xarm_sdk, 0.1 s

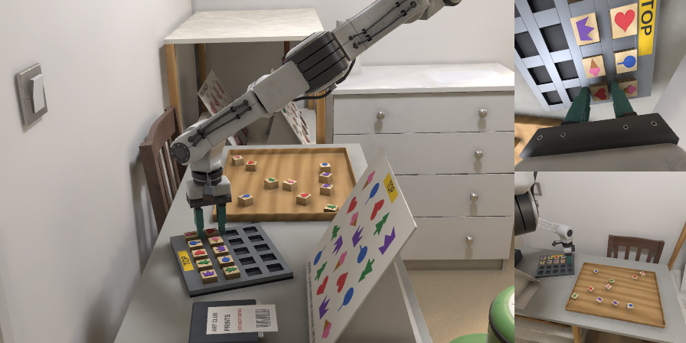R 828 108 33, 0 -1 -100, 94 35 0, 40. Base. Camera 612 1366 660, 8 -93 -36, -100 -7 -3
arm.set_servo_cartesian([828.0, 107.8, 32.7, -179.8, 0.6, 110.6])
arm.set_gripper_position(361)
base.move(0.0, 0.0, 0.0)

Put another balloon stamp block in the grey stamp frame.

arm.set_servo_cartesian([827.8, 106.9, 38.3, -179.8, 0.6, 110.6])
